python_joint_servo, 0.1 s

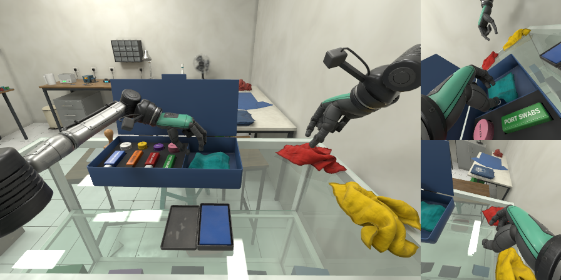R joints 117 67 -95 104 -98 66 -118, 555 -254 154, 9 33 -94, 97 -26 0, 25, tips 15 19 125, 15 75 126, 6 43 74, -10 40 66, -21 39 59. L joints 90 18 -74 35 134 -77 -78, 635 50 75, 3 -40 -92, -1 92 -40, 30, tips 15 -23 125, 24 -68 125, 6 -68 125, -10 -40 66, -22 -40 59. Torso joints 289. Base. Head 0 23. Camera 129 0 367, 89 0 -46, 0 -100 0
right.servo_j([2.038, 1.172, -1.663, 1.818, -1.709, 1.157, -2.061])
right.gripper.move(0.025)
right.move_thumb(0.015, 0.019, 0.125)
right.move_index(0.015, 0.075, 0.126)
right.move_middle(0.006, 0.043, 0.074)
right.move_ring(-0.010, 0.040, 0.066)
right.move_little(-0.021, 0.039, 0.059)
left.servo_j([1.573, 0.313, -1.283, 0.608, 2.331, -1.348, -1.362])
left.gripper.move(0.030)
left.move_thumb(0.015, -0.023, 0.125)
left.move_index(0.024, -0.068, 0.125)
left.move_middle(0.006, -0.068, 0.125)
left.move_ring(-0.010, -0.040, 0.066)
left.move_little(-0.022, -0.040, 0.059)
torso.move(0.289)
base.move(0.000, 0.000, 0.000)
head.move(-0.002, 0.402)

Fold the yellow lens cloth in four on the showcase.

right.servo_j([2.038, 1.172, -1.663, 1.819, -1.709, 1.158, -2.060])
right.move_thumb(0.015, 0.019, 0.124)
left.servo_j([1.625, 0.381, -1.341, 0.707, 2.361, -1.312, -1.290])
left.gripper.move(0.028)
left.move_thumb(0.015, -0.025, 0.124)
left.move_index(0.023, -0.068, 0.125)
left.move_ring(-0.010, -0.040, 0.065)
left.move_little(-0.021, -0.040, 0.058)
